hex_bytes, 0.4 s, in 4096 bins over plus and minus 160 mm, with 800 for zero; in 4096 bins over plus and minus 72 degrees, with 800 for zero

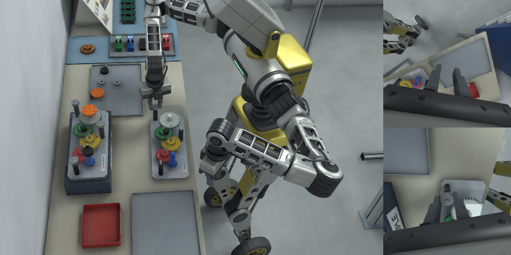R -76 1318 1240, 0 100 0, 94 0 34, 26. L 120 1140 786, 0 100 0, -54 0 -84, 26. Base. Camera 2261, 4 76 65, 100 -5 0

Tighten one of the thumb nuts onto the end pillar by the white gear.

80080080080080080BA75800800800800800800C34800800800
